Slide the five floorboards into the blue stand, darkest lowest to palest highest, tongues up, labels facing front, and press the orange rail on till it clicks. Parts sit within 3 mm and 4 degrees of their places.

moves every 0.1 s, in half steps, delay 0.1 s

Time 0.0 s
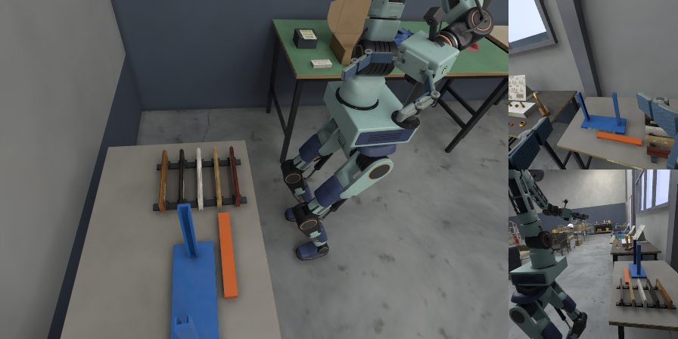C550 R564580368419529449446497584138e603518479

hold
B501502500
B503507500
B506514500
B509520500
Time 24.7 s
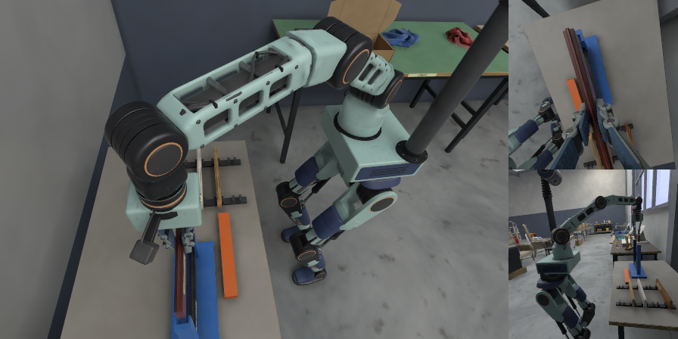C550 R475628308500600505401501487013e540558364

R499514497
R500508496
R502504492
R502502492
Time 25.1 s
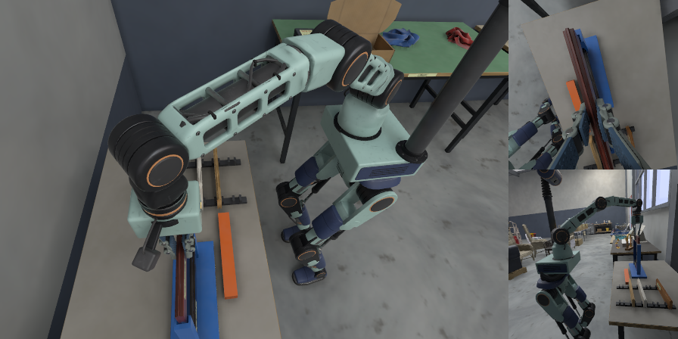C550 R475631307500600505401501487013e539559364

R500504496497500501500
R501506498494500499500
R500508500494500499500
R500512500494500499500
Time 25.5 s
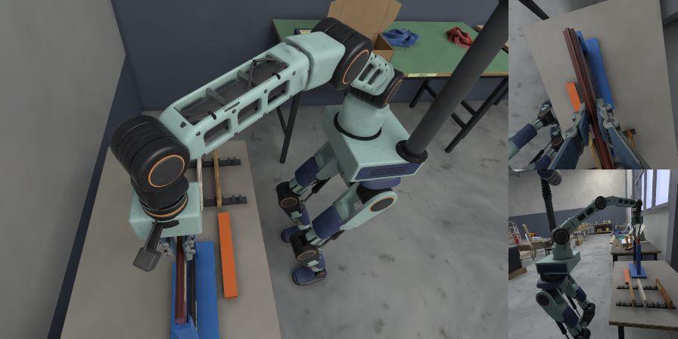C550 R475632307500600503401501487013e539558364

R501522503
R501538503498500499500
R499562502
R500586500
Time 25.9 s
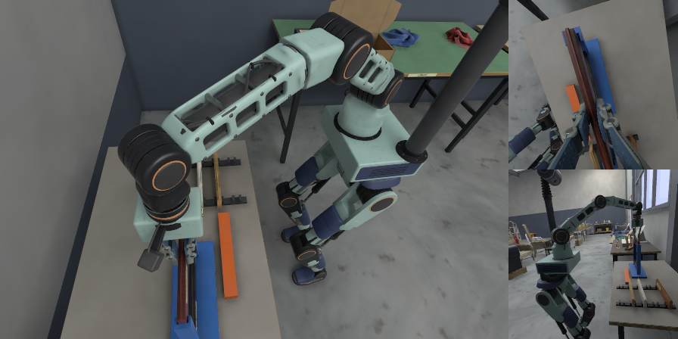C550 R475639307501600500401501486013e540557366

R499600502
R500608500
R500610500
R500604500
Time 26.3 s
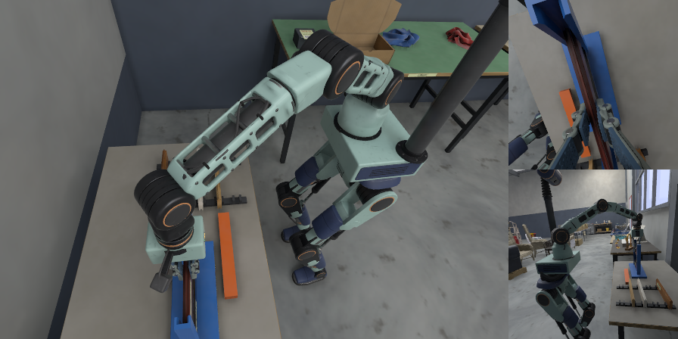C550 R475661307501600500401501487013e537563363

R499596502
R500576500
R499550502
R500524500
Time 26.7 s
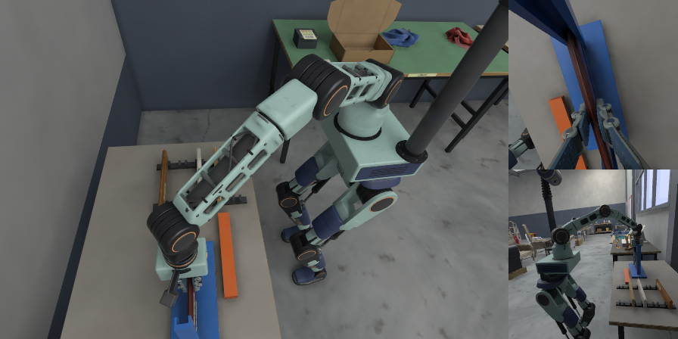C550 R475681307501600500401501487013e534572360

R500508500
R500502500
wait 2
R500504500500500500517
hold
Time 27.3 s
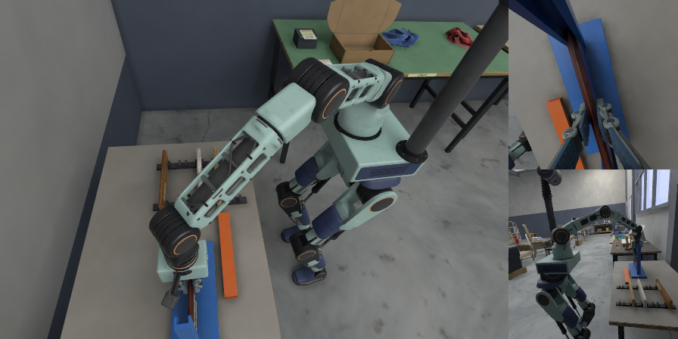C550 R475682307501600500401501487013e534574359

hold
R500498500
hold
hold
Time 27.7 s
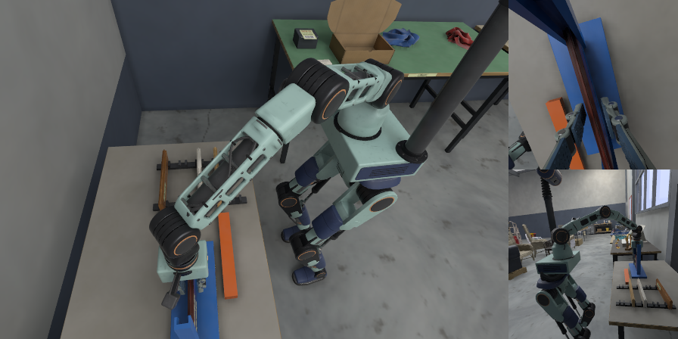C550 R475683307501600500401501487030e534574359

hold
R500466500500500500514
R500430500496500503500e507452519
R500400500487500514500
R498388499477500525500
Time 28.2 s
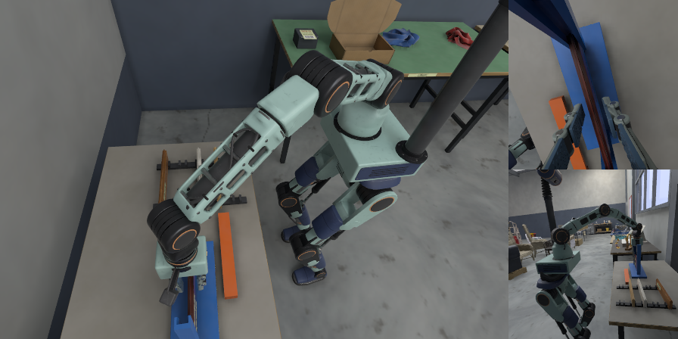C550 R475675307500600499401500487040e535569361

R499382497467500537500
R497382496458500546500
R498376499455500547500
R498378508462500542500
